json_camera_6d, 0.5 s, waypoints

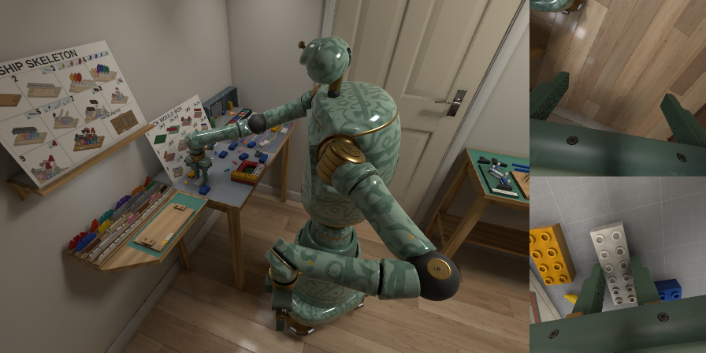R -304 9 1254, -1 80 61, 94 22 -28, 31. L 45 348 711, 0 79 61, -10 61 -79, 110. Base. Camera 792, 0 -79 -61
{"right": {"position": [-0.304, 0.009, 1.254], "rotation": [0.354, -0.564, 0.746, 0.935, 0.220, -0.278], "gripper": 0.031}, "left": {"position": [0.045, 0.348, 0.711], "rotation": [0.995, 0.059, -0.079, -0.098, 0.610, -0.786], "gripper": 0.110}, "base": [0.000, 0.000, 0.000]}

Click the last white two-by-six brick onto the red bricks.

{"right": {"position": [-0.260, -0.051, 1.231], "rotation": [0.354, -0.565, 0.745, 0.935, 0.219, -0.278], "gripper": 0.000}, "left": {"position": [0.045, 0.348, 0.711], "rotation": [0.995, 0.059, -0.079, -0.098, 0.610, -0.786], "gripper": 0.110}, "base": [0.000, 0.000, 0.000]}
